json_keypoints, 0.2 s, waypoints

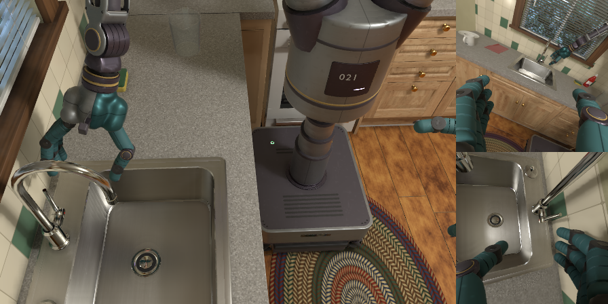R 476 -790 317, 36 -32 -88, -12 -95 29, 120, tips 0 -76 232, 37 72 234, 0 72 234, -37 72 234. L 635 51 456, 9 -95 -29, -91 -20 37, 202, tips 0 120 232, 37 -117 234, 0 -117 234, -37 -117 234. Camera 1088 -443 1162, -61 3 -80, 4 100 0
{"right": {"points": [433.2, -752.3, 422.7, 484.6, -723.7, 296.9, 468.4, -856.5, 337.9], "thumb": [0.0, -75.9, 231.9], "index": [36.8, 72.3, 234.4], "middle": [0.0, 72.3, 234.4], "ring": [-36.8, 72.3, 234.4]}, "left": {"points": [623.9, 165.1, 491.4, 534.1, 28.8, 497.5, 735.0, 73.0, 414.7], "thumb": [0.0, 119.6, 231.8], "index": [36.8, -116.9, 234.5], "middle": [0.0, -116.9, 234.5], "ring": [-36.8, -116.9, 234.5]}}

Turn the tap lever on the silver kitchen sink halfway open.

{"right": {"points": [433.3, -752.1, 422.7, 484.9, -723.4, 296.8, 468.5, -856.5, 337.8], "index": [36.9, 72.8, 234.4], "middle": [0.0, 72.8, 234.4], "ring": [-36.9, 72.8, 234.4]}, "left": {"points": [623.5, 165.7, 491.4, 533.7, 29.4, 497.8, 734.5, 73.5, 414.8]}}
